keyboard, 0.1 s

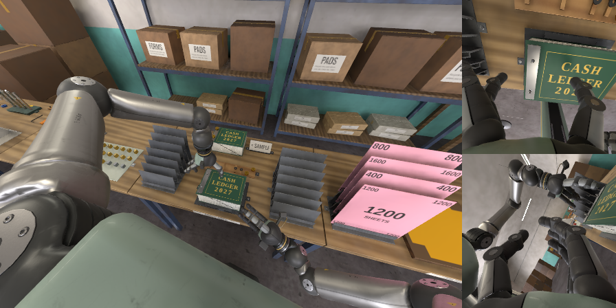R 57 564 213, -76 -41 50, -12 85 51, 32, tips 0 -27 146, 23 9 146, 0 23 147, -23 23 147. L -111 616 429, -2 100 1, 98 2 -20, 109, tips 0 64 145, 23 -103 129, 0 -62 147, -23 -102 129. Base. Camera 756, 0 75 66, 100 0 0

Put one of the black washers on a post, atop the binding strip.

R> x1 L> d10 w7 q1 x15 thumb 0 -1 0 middle 0 4 0
